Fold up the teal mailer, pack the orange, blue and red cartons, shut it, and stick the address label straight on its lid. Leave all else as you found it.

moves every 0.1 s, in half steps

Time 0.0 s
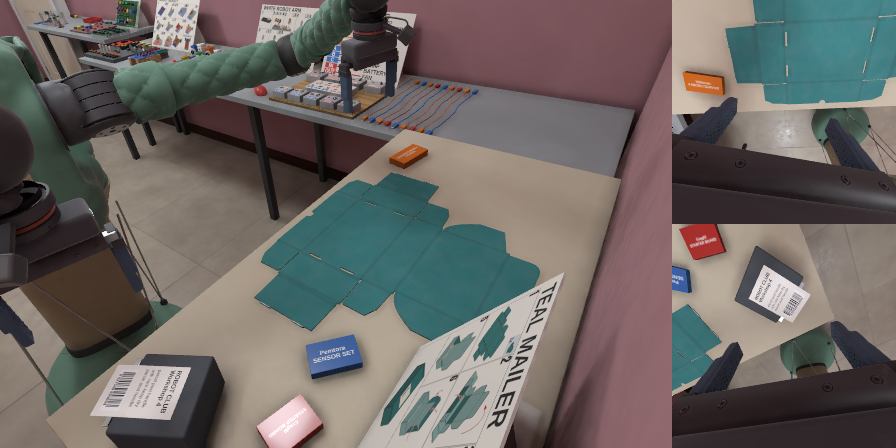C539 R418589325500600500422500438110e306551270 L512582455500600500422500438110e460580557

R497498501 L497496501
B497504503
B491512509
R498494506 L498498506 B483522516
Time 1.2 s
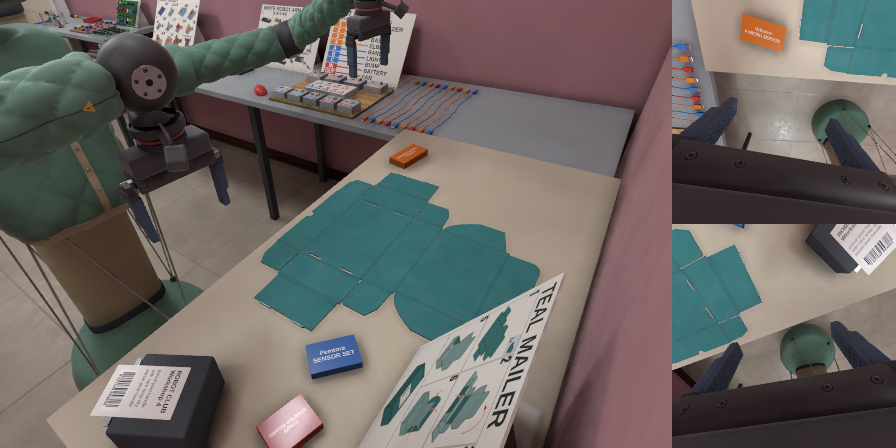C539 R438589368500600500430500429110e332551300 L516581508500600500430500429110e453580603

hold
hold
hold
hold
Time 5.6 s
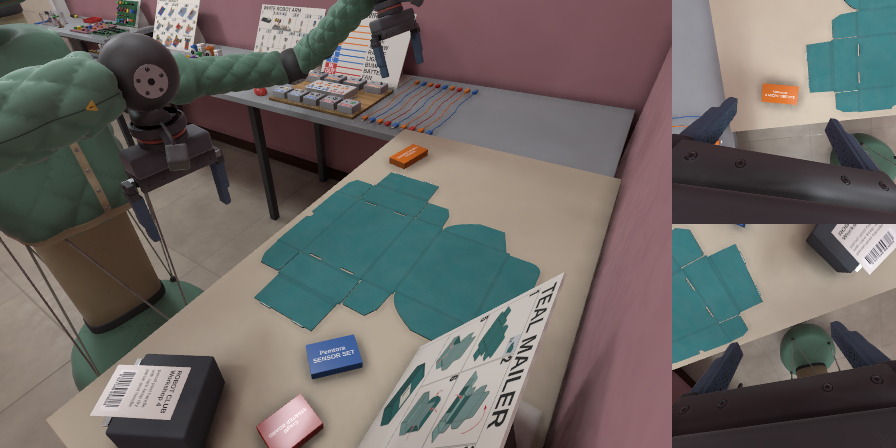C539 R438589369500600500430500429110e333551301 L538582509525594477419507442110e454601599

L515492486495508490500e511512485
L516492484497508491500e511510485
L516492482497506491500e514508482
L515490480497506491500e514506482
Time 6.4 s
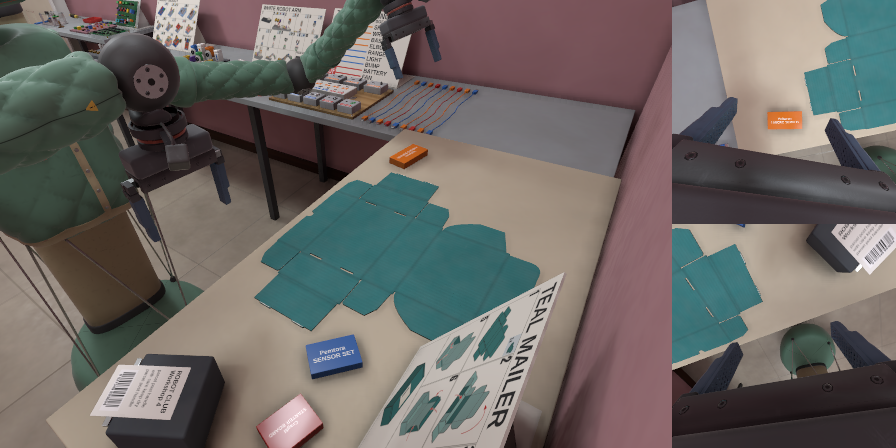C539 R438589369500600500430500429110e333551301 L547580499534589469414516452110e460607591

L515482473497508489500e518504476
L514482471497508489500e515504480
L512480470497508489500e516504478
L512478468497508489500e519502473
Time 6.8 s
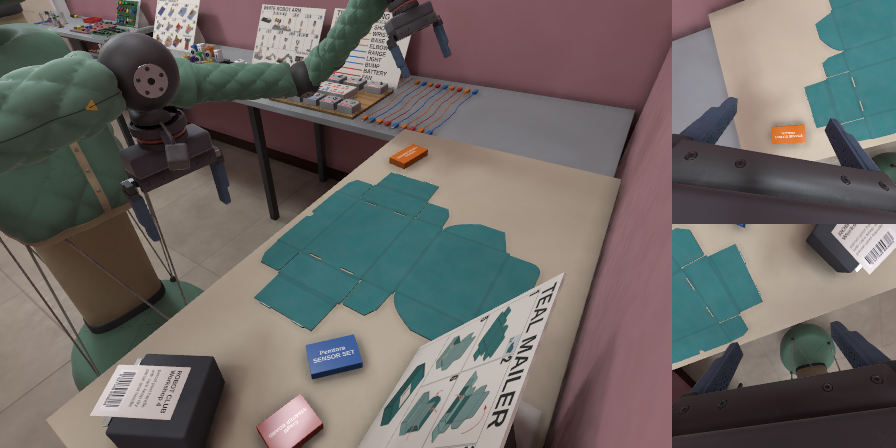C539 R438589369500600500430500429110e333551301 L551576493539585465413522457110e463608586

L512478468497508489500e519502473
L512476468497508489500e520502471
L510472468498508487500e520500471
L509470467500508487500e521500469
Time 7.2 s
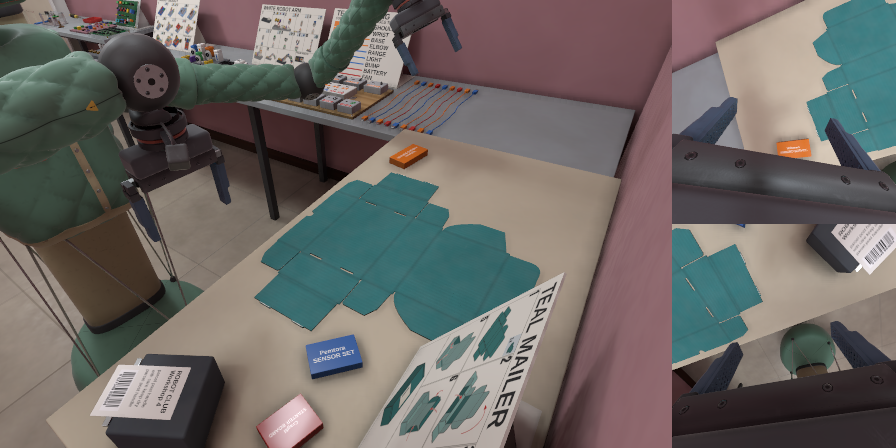C539 R438589369500600500430500429110e333551301 L554571486544581462412530462110e467608581

L506470468499506489500e521500467
L506468468499506489500e522500463
L507470466499504491500e524502459
L507476466498502493500e521506461
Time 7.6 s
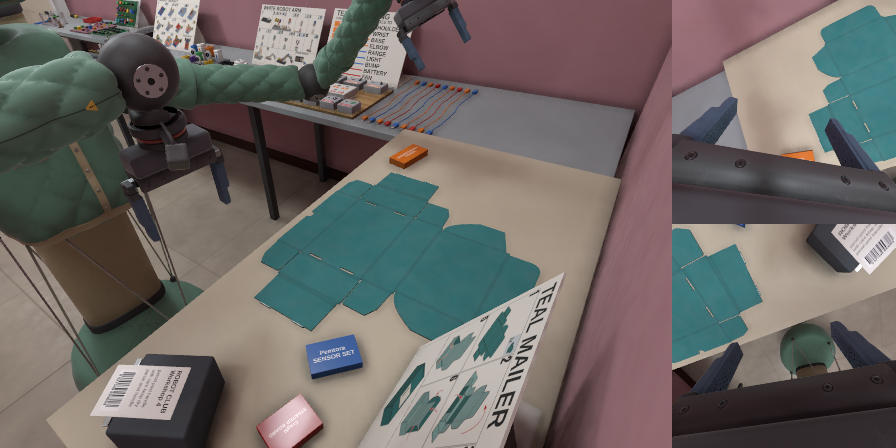C539 R438589369500600500430500429110e333551301 L556566478548578460413535465110e472607574

L507482465497502497500
L511490459496500501500
L515504452494496504500e526506447
L518518445495494509500e524510445
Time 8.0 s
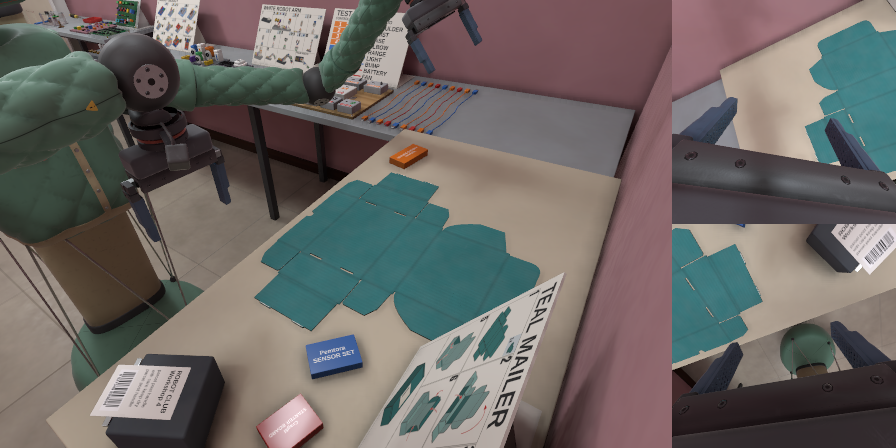C539 R438589369500600500430500429110e333551301 L560566469547578458413532463110e476607566

L521530435495492515500e526508439
L525540430494490517500e524508438
L525548424494490517500e522508438
L521550421496488518500e523502436
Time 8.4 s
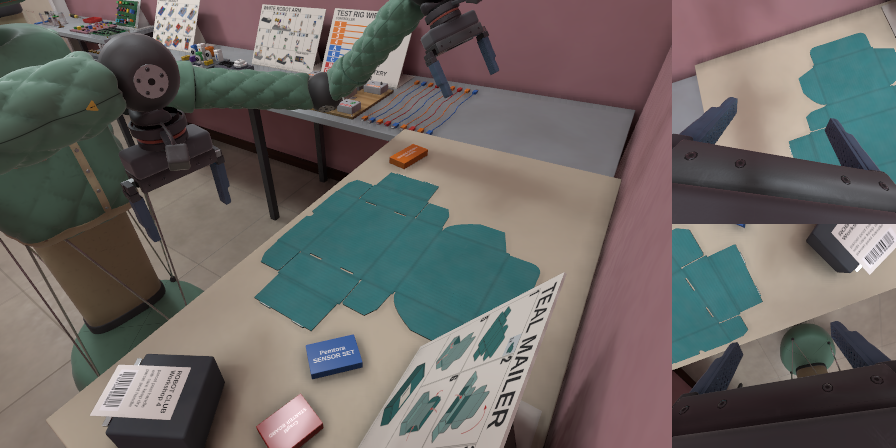C539 R438589369500600500430500429110e333550301 L566576452539582458413519455110e481608554

L519550422498488518500e524498432
L516546423499488516500e522498433
L513542427499488515500e519498435
L510536430499488515500e518492437
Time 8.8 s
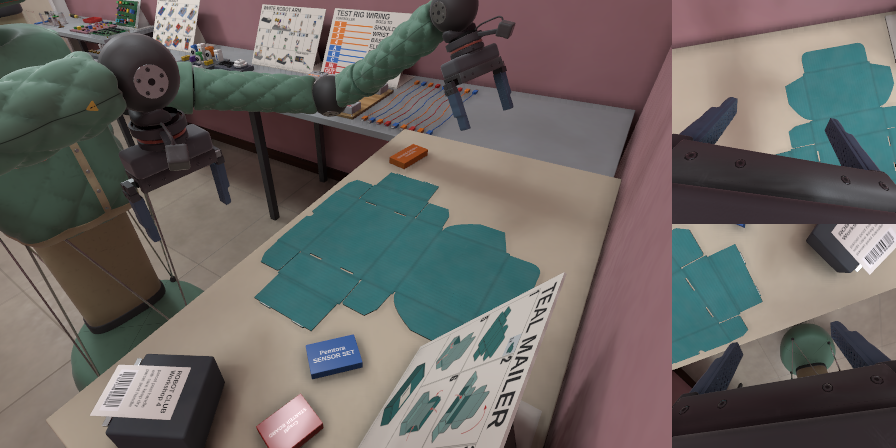C539 R438589369500600500430500429110e333550301 L571587435531587462415507447110e486606542

L509532434500488513500e515492440
L506530435501488511500e515488440
L505528439501490509500e515486442
L505524441502490507500e513488441
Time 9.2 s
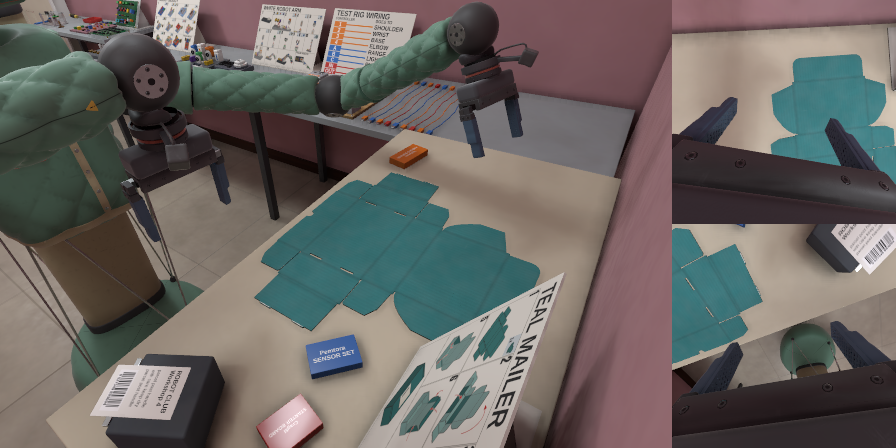C539 R438589369500600500430500429110e333550301 L573595421527590465420501440110e489603531

L505520447504488508500e510486442
L503518451504488506500e510484444
L503514457503490505500e508486448
L501512458503490503500e508484450
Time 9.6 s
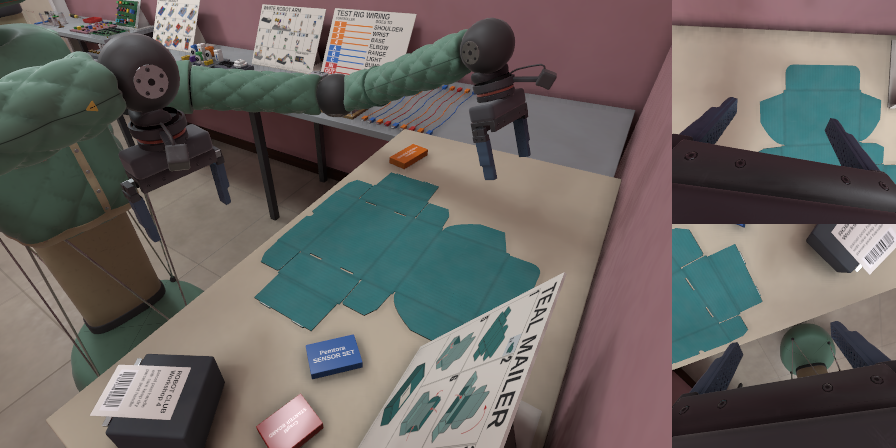C539 R438589369500600500430500429110e333550301 L575600410525592470425498433110e491599522

L502510463503490503500e507482452
L503506465503490503500e505484451
L502504469504490501500e505486453
L500504473504492501500e503486457
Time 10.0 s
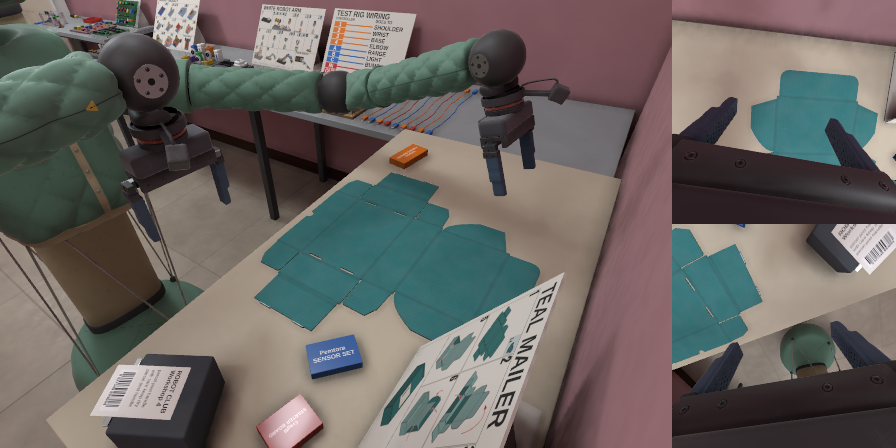C539 R438589369500600500430500429110e333550301 L576602403525593475431499428110e493594515

L502500475502492501500e503488457
L501500477502492501500e502486463
L500498481502494501500e502490461
L501498485503494499500e501494465
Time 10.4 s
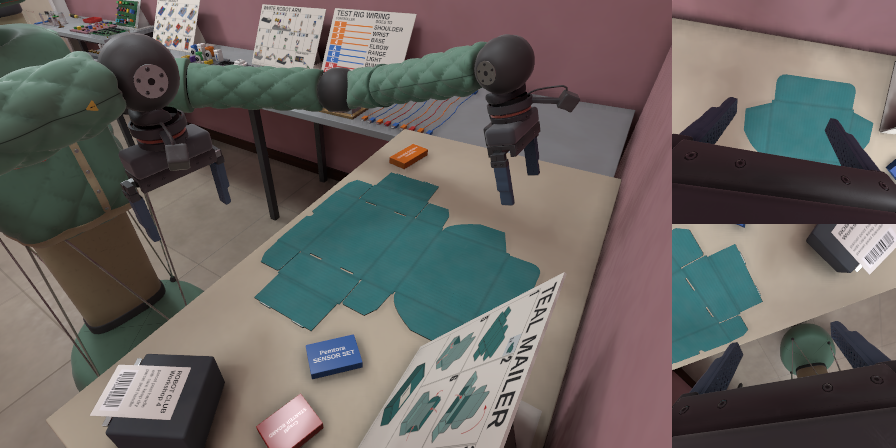C539 R438589369500600500430500429110e333550301 L577603398526594478435500424110e493591510

L502498486503494499500e501492465
L500496487502496501500e499490470
L499496491502496501500
L498496493
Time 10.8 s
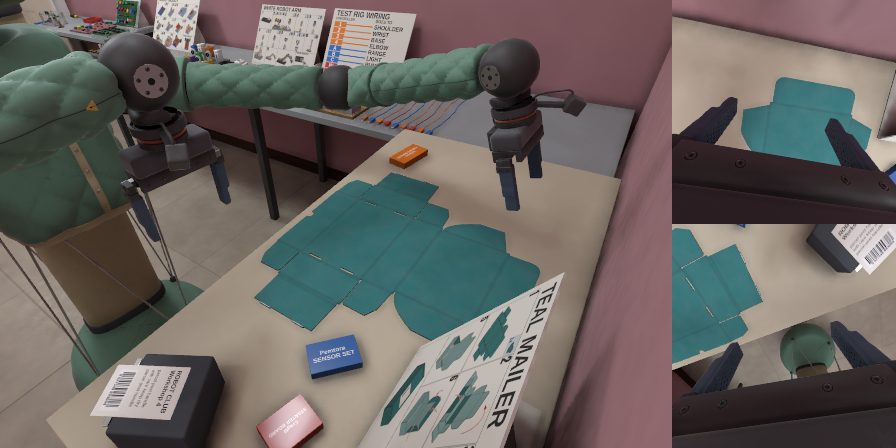C539 R438589369500600500430500429110e333550301 L578604396526594480437501422110e493588507

L497496495
L499496497501498498500
hold
L497494501500500500500
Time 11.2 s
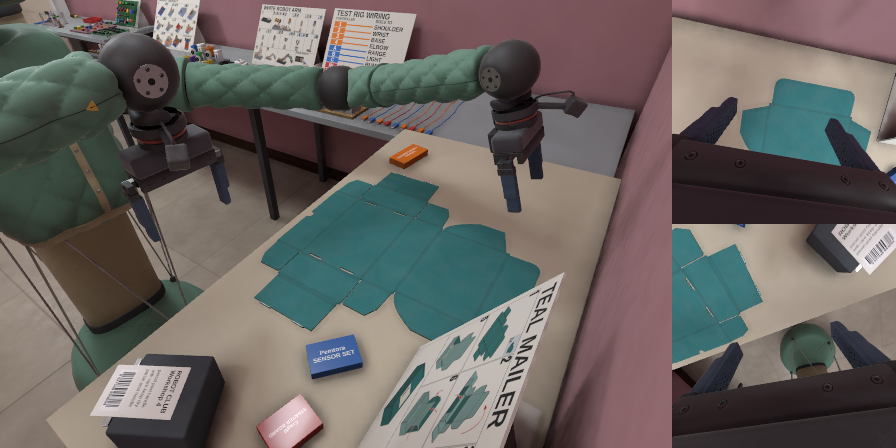C539 R438589369500600500430500429110e333550301 L578604395527594481438502421110e493588506

L497494501
hold
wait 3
L495494503
L494492504
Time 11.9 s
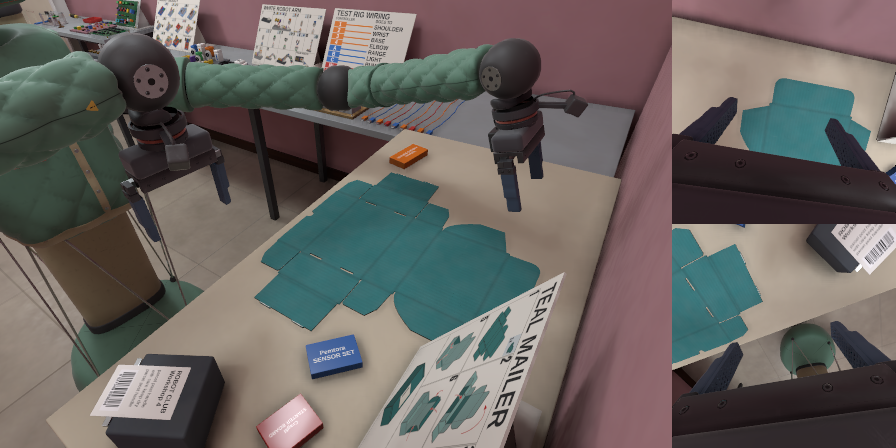C539 R438589369500600500430500429110e333550301 L578604395527594481438502422110e494588506

hold
hold
hold
R506514527494480494496 L502516469497498497495
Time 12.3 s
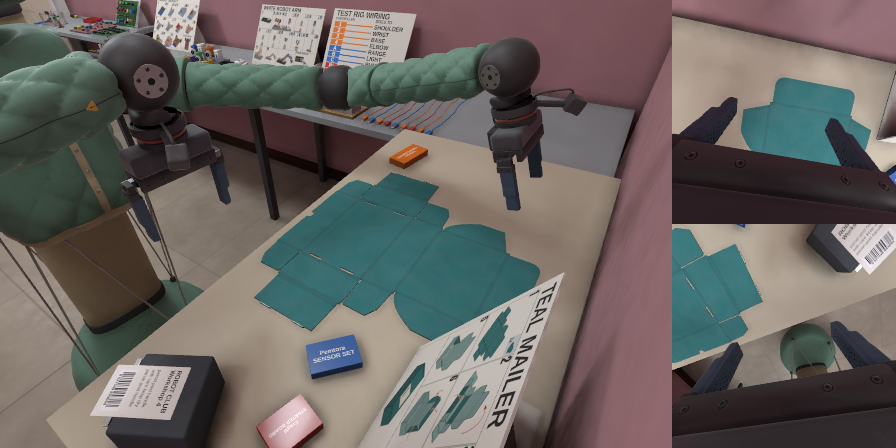C539 R438589370500600499431500428110e333550301 L578603395527594480438501421110e494588506

R515532557486458485481 L506540437494496492476
R525548579477442480500 L508564416490496491500e493530430
R530554590473434481476 L512578411489496490482e490534427
R530556602468428481500 L508592418491496489500e488544427
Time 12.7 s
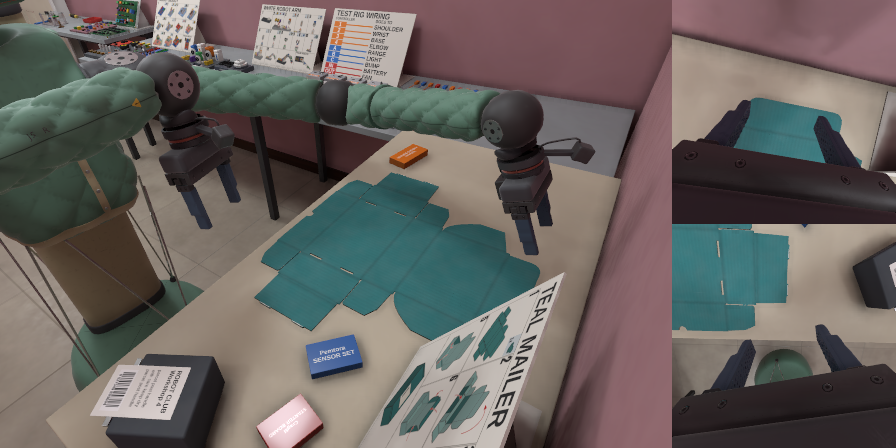C539 R444601388518597486470491405076e343552306 L581619377534591475441500419080e493593495

R529554600463430484484e574498549 L505598434492498491500e487548437
R528556602458430486500e580488559 L503594453494498494500
R528556602458432488485 L501580471496498494500
R528558602452434491500 L498560487
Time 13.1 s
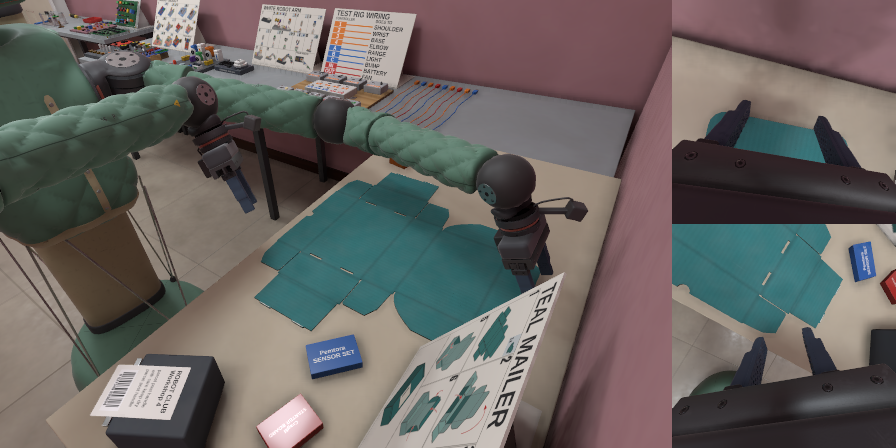C539 R451614411539587471519462410045e360549320 L582639368538588473442500419080e490602488

R529562600449438494500 L496540494
R527566593449444496500e589486600 L496524499
R524570588450448499500e585486607 L496516499
R521562576456456500500e574490604
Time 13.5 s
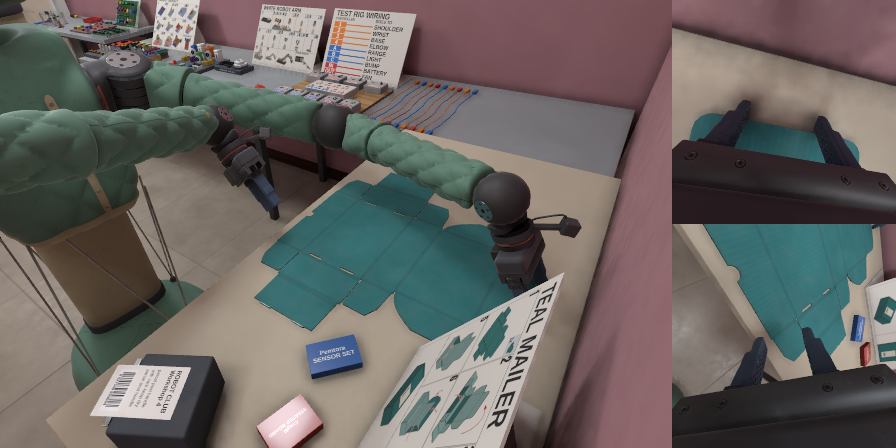C539 R457629431555573459549432446045e379544342 L582645368538588472442500419080e490606488

R516550560462468500500
R507524532479484500500 L496498501
R501506511494494500500
L496498499
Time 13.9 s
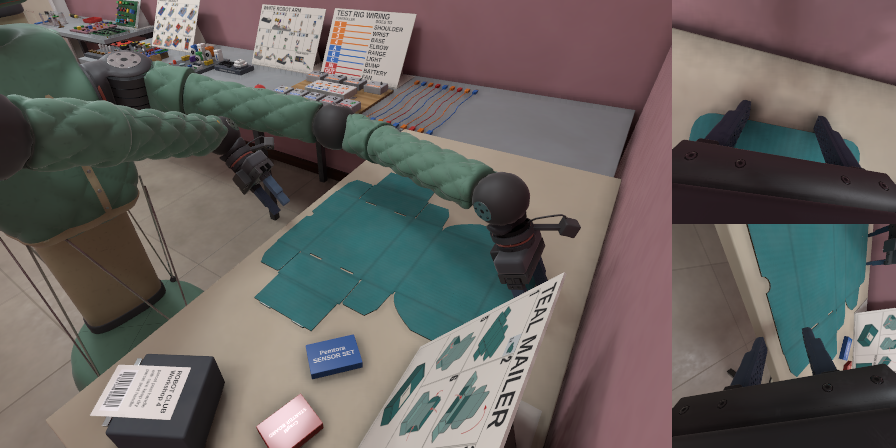C539 R459635437560567456555426461045e387542355 L582645368539588472442500419079e490606487

hold
hold
hold
R497496503
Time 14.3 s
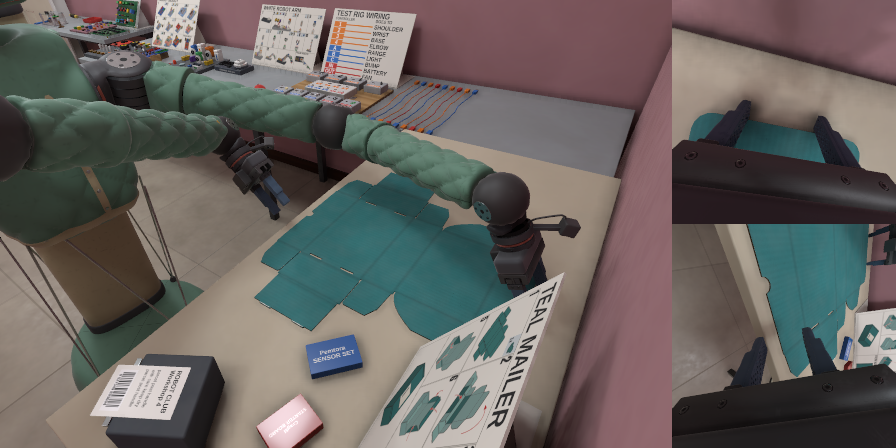C539 R459635437560567456555426461045e387542355 L582645368538588472442500419079e490606488

R496494505
hold
hold
R496512499
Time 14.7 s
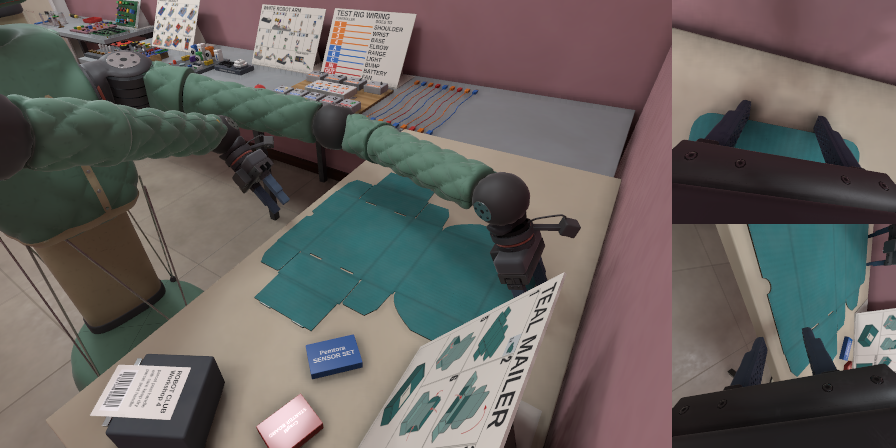C539 R459634437560567456555426461045e387542355 L582645368538588472442500419079e490606487

R499530497
R499542496 L496496499
R499544496 L493494496
R502540494e510530503 L482494505
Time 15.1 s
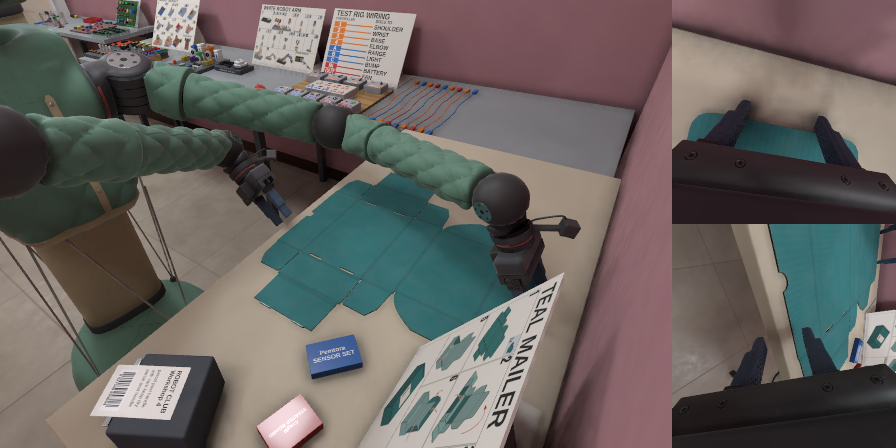C539 R459644436560567456555426461045e389548356 L581645367538588473442500419080e490606487

R504528495 L469494517
R501512496 L459494531
L453496533
L457496530
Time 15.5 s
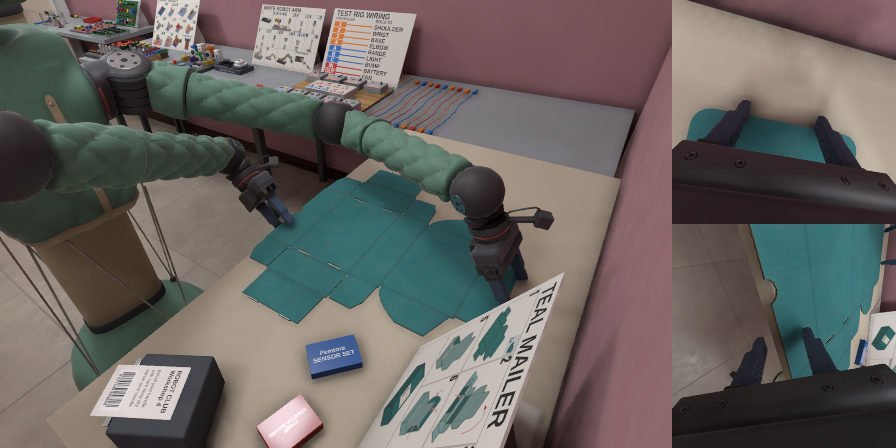C539 R460647436560567456555426461045e389550356 L573644373539588472442500419080e490608497

L462496526502504501500
R498498499 L469482524505516504500
L470466526509530505500e504484520
L450464549511542506500e504484547
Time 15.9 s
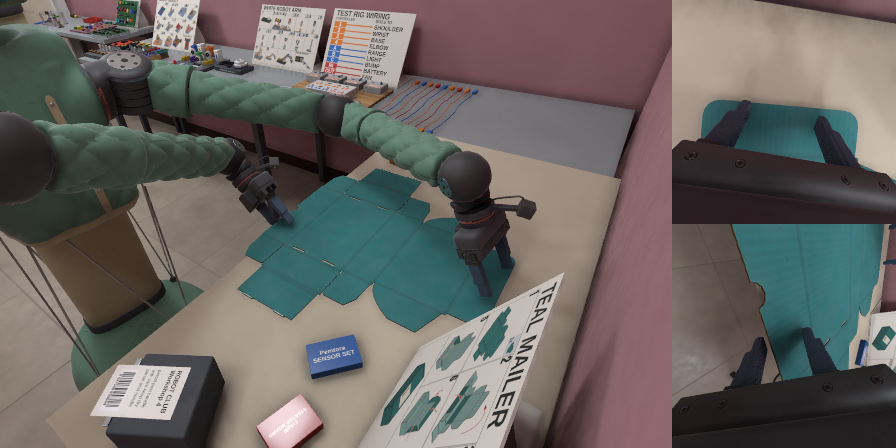C539 R460648436560567457555426461045e389550356 L566640379532590471430502429080e491606506

L426472573513550506504e501488576
L412482589513556506500
L405490593511558506506
L401492596508558507500
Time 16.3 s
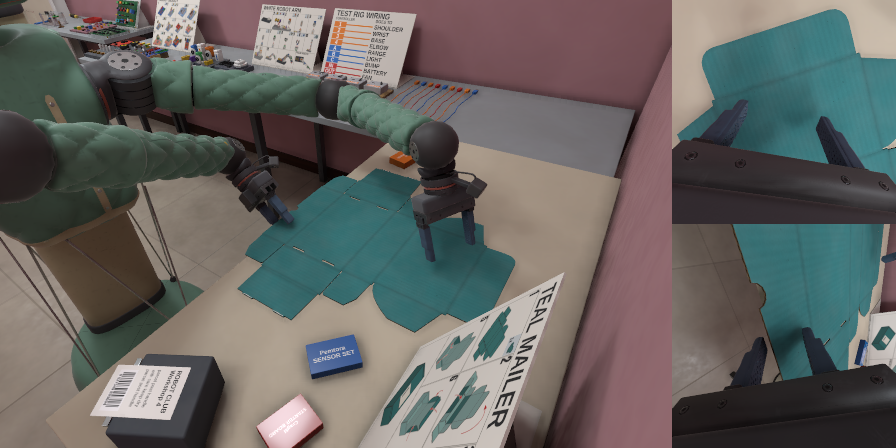C539 R460647436560567456555426461045e389550356 L546638399516594469407504464086e489604528

L402494594504556506500
L401492596503558505500e476486601
L401492596502558507503e472480598
L405492593498558506500e470480593
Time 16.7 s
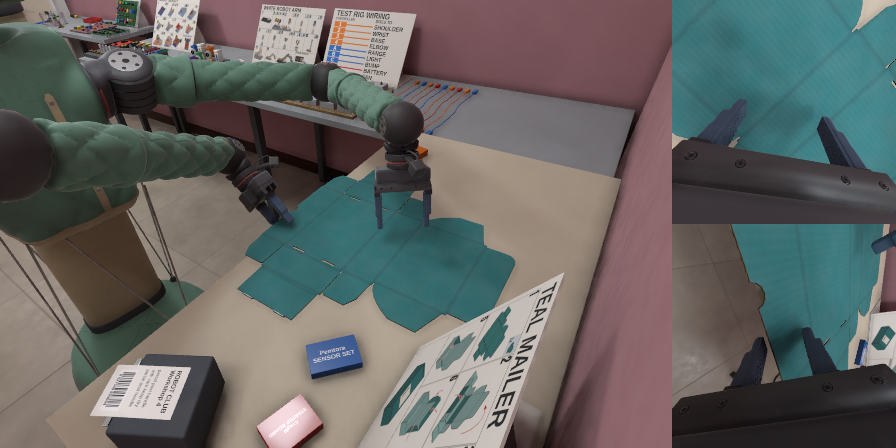C539 R460647436560567456555426461045e389550356 L525637419499594467400501507089e484599553

L408498590496558505500e467480590
L414510584494558506500e466482579
L426520573494556506500e471480564
L442524555492546504500e476490547
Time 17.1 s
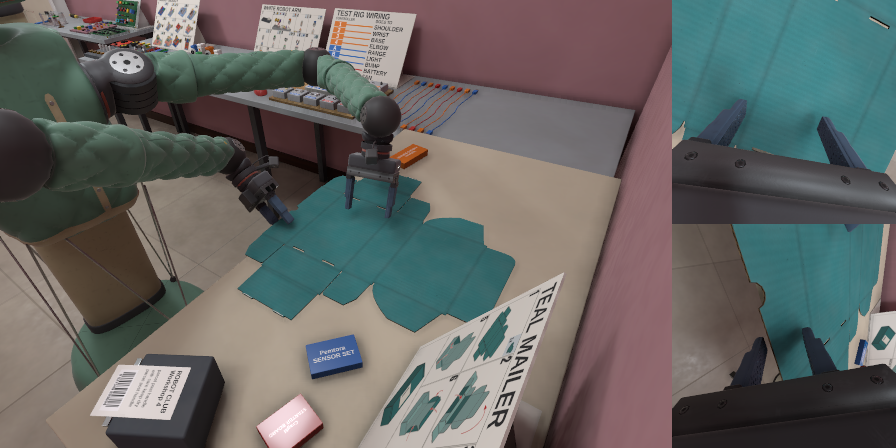C539 R460648436560567456555426461045e389550356 L507640436482592466412500547089e476594572

L457524543492538504500e484494530
L476526524497522503500e491504514
L492524506e501512496
L496518501499502502500
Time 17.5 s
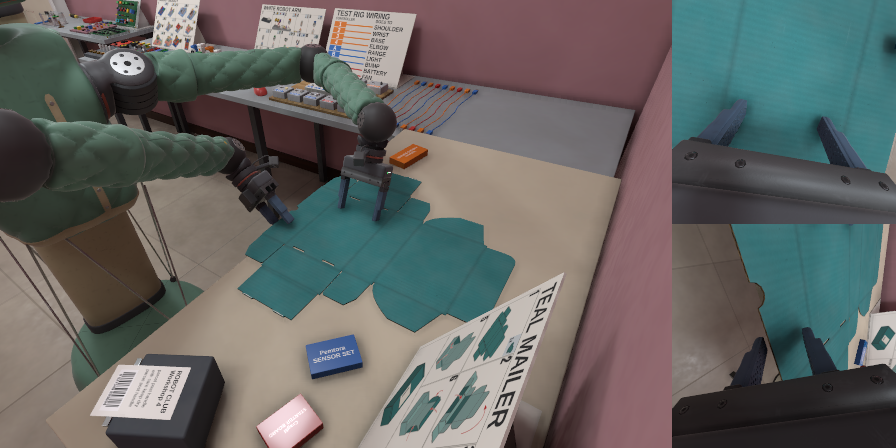C539 R460647436560567456555426461045e389550355 L503645440476591466419500558088e473592577

hold
hold
hold
R501488498500500500497
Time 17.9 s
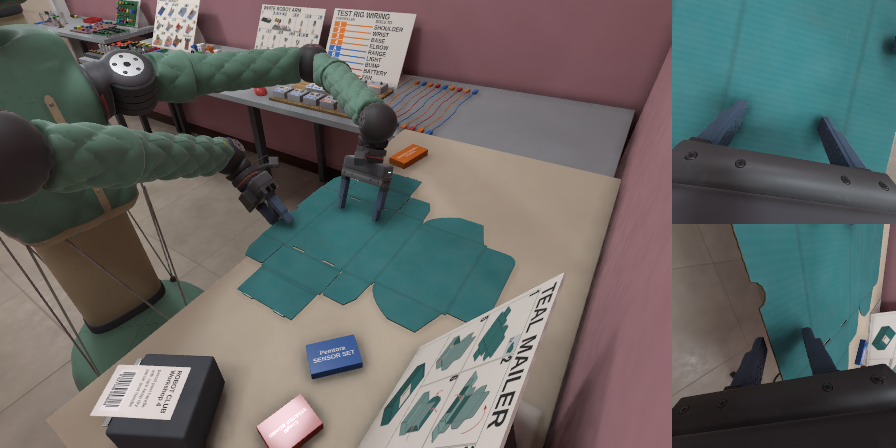C539 R460647436560567456555426461045e389550356 L503645440475591466419500558088e473593577

R502476494500500500491
R500468494502500501500
R499466496503500503493
R504464495504500506500e491486489
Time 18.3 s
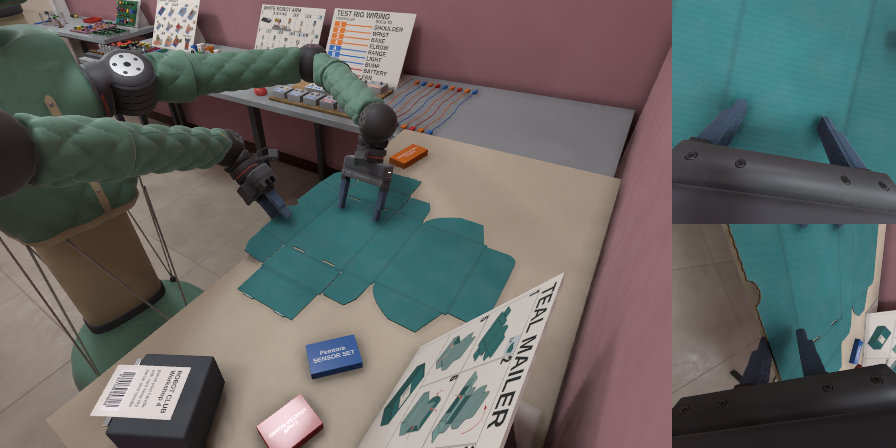C539 R461641435559569458556428460031e387548353 L503645440475591466419500558088e473593577

R509464492507500511495e488488484
R514468488515500519500e482500471
R518474485522500528495e479514462
R523482480528500536500
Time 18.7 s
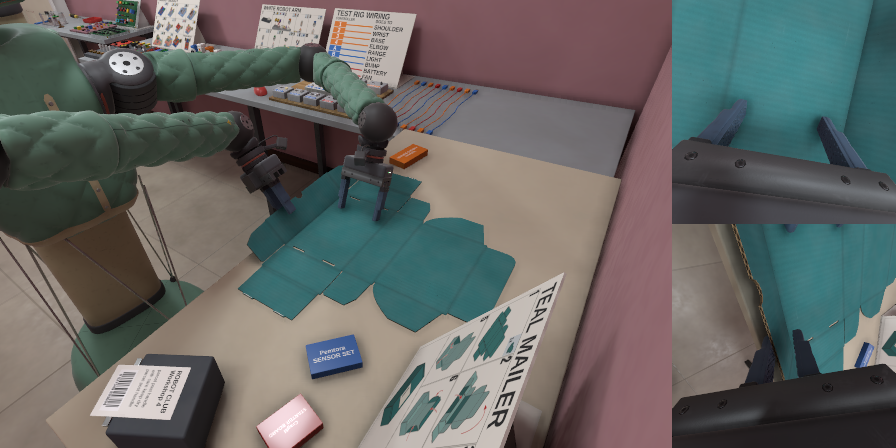C539 R464635432545583467568444452023e383546347 L503644440475591466419500558088e473592577

R525494481531500541495
R525508481532500544500
R523522482533500542497
R518536485531500540500
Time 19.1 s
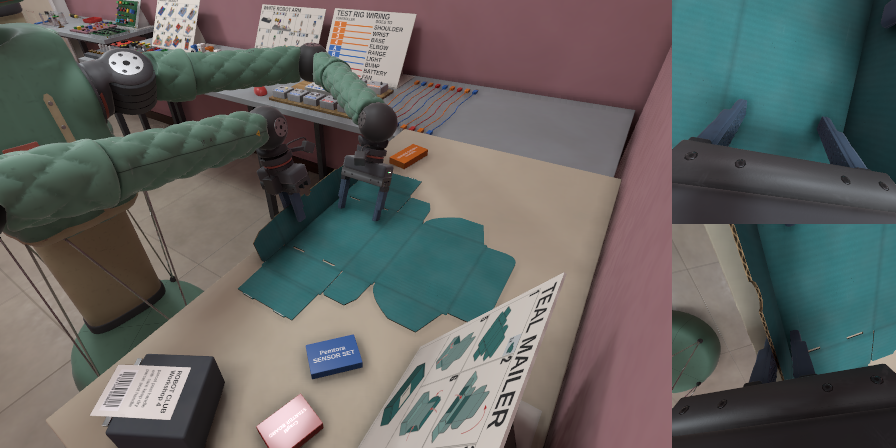C539 R469638429515598489580481443017e381557340 L503644440475591466419500558088e473592577

R509546490527500534500
R501538498518500523500e511558506
R500502500500500500500 L497496501500500500500
hold
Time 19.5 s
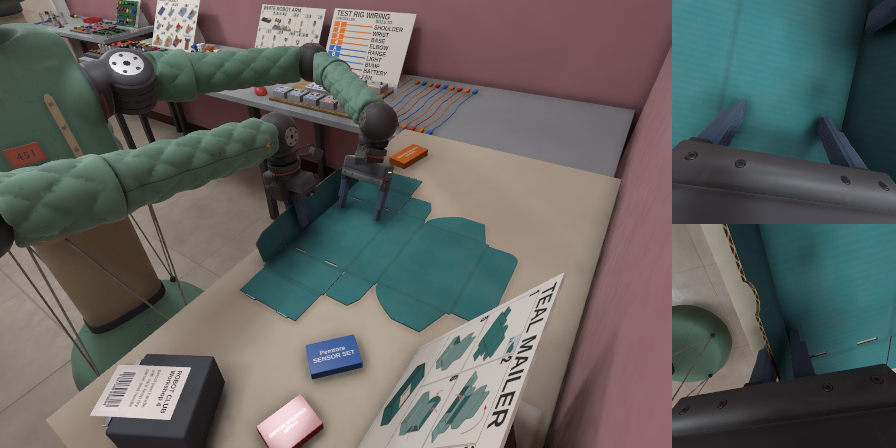C539 R470640428510599493581488442016e381563339 L504644440475590465418500558088e472592578

hold
R496494501
hold
L496498499
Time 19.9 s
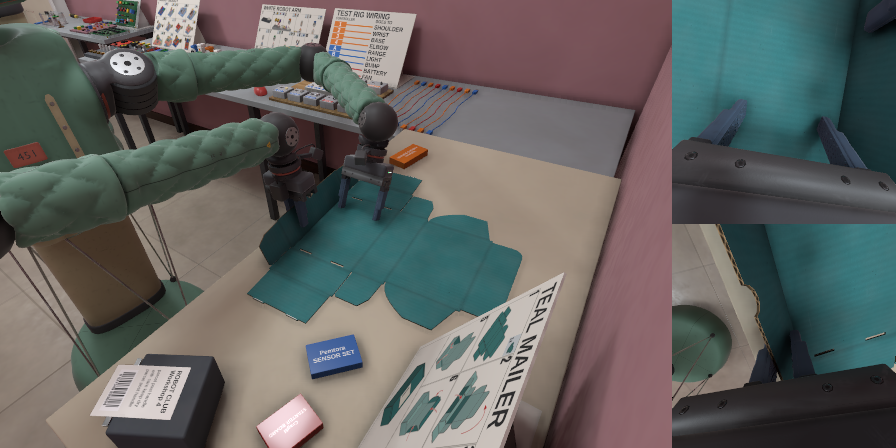C539 R470640428510599493581487442017e381563339 L503644440475591466419500558088e472592578

hold
R497496501502500501492 L498500499
R497496501502500501492 L498504499
R498498499501500503491 L498506499
R501498498503498505500 L498510499500500500503
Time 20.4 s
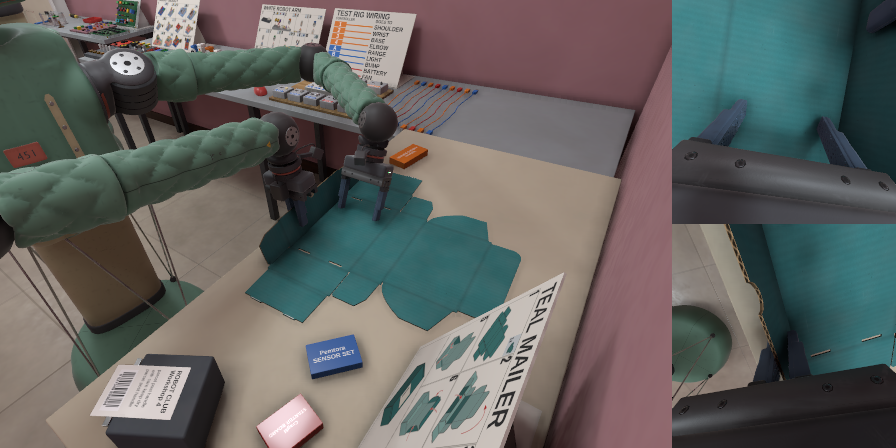C539 R470640428510599493581488443010e381563339 L503644440475590465419500558088e472592578

R504500495506496508500 L498512499
R506500494507496511500
R506500494509496511504
R509502492507496511500
